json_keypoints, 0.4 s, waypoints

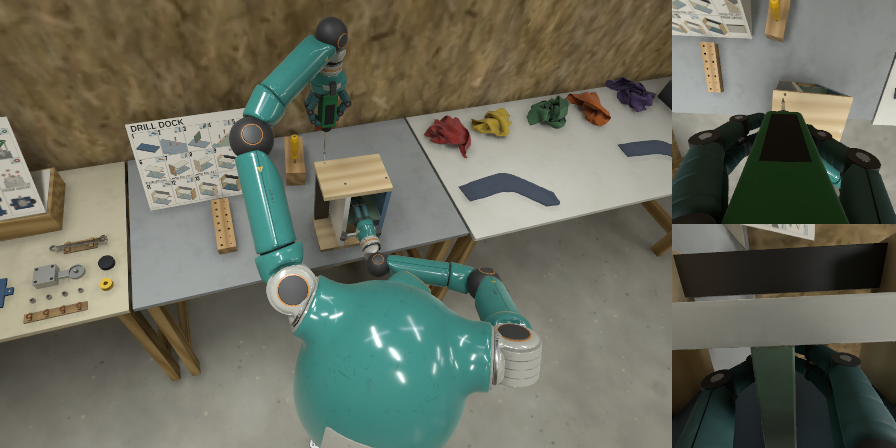R 492 187 148, 85 52 -1, 0 1 100, 9, tips 0 -15 145, 12 11 146, -12 11 146. L 495 297 471, 0 -1 -100, 53 -85 0, 35, tips 0 25 145, 12 -26 146, -12 -26 146. Base. Camera -379 83 1235, 58 10 -81, 27 -96 7
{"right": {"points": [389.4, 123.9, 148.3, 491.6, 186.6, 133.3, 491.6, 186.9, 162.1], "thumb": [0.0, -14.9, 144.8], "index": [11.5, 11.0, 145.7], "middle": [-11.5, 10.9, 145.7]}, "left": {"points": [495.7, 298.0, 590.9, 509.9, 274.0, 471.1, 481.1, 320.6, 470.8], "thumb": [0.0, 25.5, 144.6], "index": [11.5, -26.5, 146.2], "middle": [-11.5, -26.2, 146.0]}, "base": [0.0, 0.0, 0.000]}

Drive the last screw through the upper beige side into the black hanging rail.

{"right": {"points": [388.4, 125.2, 146.9, 490.4, 188.4, 137.8, 490.1, 188.6, 157.8], "thumb": [0.0, 25.2, 117.8], "index": [11.5, -23.0, 122.8], "middle": [-11.5, -21.2, 125.7]}, "left": {"points": [493.6, 298.0, 588.9, 504.0, 279.8, 469.1, 483.1, 313.7, 468.8], "thumb": [0.0, -18.1, 117.9], "index": [11.5, 10.1, 130.1], "middle": [-11.5, 9.9, 130.2]}, "base": [0.8, -0.1, 0.000]}
